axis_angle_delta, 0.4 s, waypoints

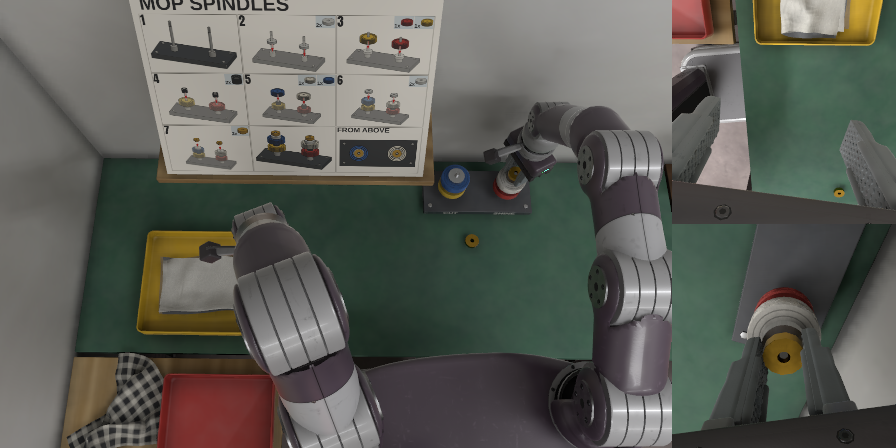R 537 -223 119, 0 0 -100, 92 39 0, 28. L 307 266 310, -1 0 -100, 96 -27 -1, 93. Base. Camera 55 184 1287, 32 -2 -95, -8 -100 -1

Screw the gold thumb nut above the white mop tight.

right position: 0.0 0.0 0.1; rotation: -0.04 -0.05 1.00 0.1; gripper: 4.3
left position: 0.0 0.0 0.0
base: 0.0 0.0 0.0
